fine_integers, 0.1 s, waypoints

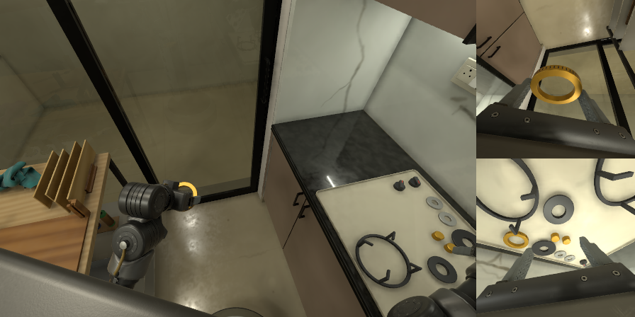R 468 -593 120, 40 -8 -91, 24 97 2, 90. L 420 271 189, 56 0 -83, 0 100 0, 91. Base. Camera 126 19 770, 63 16 -76, 25 -97 0
46844,-59341,11982,3371,26966,-456,9025,42015,27122,18921,19,25434,-52,9072,0,0,0

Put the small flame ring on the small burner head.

47719,-65789,10715,3513,27015,-607,9025,41965,27134,18931,-6,25482,-29,8545,2,0,13
